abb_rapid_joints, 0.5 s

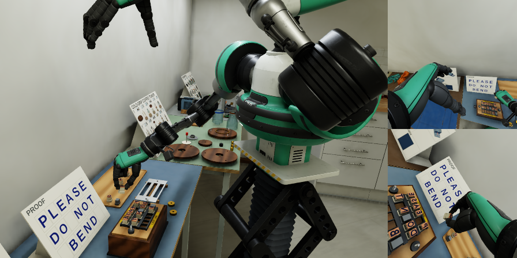R joints 12 47 -42 125 -2 -68 53, 435 -170 138, 21 -12 -97, 97 9 21, 4, tips 15 33 124, 16 58 125, 7 45 63, -10 42 56, -22 41 51. L joints 103 43 -56 105 83 -95 68, 453 83 596, 0 -35 -94, -100 0 0, 96, tips 15 12 123, 21 -106 124, 4 -106 125, -13 -107 122, -28 -104 102. Torso joints 347. Base. Camera 524 677 611, -34 -89 -31, -94 34 6
T_ROB_R: MoveAbsJ [11.8,47.1,-42.4,124.6,-2.0,-68.3,52.6], vmax, fine, tool0;
T_ROB_R: g_MoveTo 3.9;
T_ROB_R: Set_thumb [15.3,32.5,124.0];
T_ROB_R: Set_index [15.9,57.7,125.2];
T_ROB_R: Set_middle [6.6,45.2,62.8];
T_ROB_R: Set_ring [-10.1,42.3,56.2];
T_ROB_R: Set_little [-21.7,41.5,51.1];
T_ROB_L: MoveAbsJ [102.6,42.7,-55.7,105.1,82.9,-95.1,67.9], vmax, fine, tool0;
T_ROB_L: g_MoveTo 96.0;
T_ROB_L: Set_thumb [15.1,12.0,123.1];
T_ROB_L: Set_index [21.1,-105.7,124.2];
T_ROB_L: Set_middle [4.0,-106.2,125.3];
T_ROB_L: Set_ring [-12.5,-106.9,121.5];
T_ROB_L: Set_little [-28.1,-104.4,102.2];
Set_torso [346.5];
Set_base [0.0,0.0,0.0];

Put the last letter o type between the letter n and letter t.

T_ROB_R: MoveAbsJ [14.3,16.7,-53.1,113.9,-30.4,-99.9,71.2], vmax, fine, tool0;
T_ROB_R: g_MoveTo 0.0;
T_ROB_R: Set_thumb [16.4,43.1,121.0];
T_ROB_R: Set_index [18.1,47.7,122.0];
T_ROB_R: Set_middle [6.6,45.2,62.7];
T_ROB_R: Set_ring [-10.5,41.8,56.7];
T_ROB_R: Set_little [-21.0,40.6,51.8];
T_ROB_L: MoveAbsJ [102.5,42.7,-55.8,105.2,82.8,-95.0,68.0], vmax, fine, tool0;
Set_torso [347.4];
Set_base [0.0,-0.1,0.0];
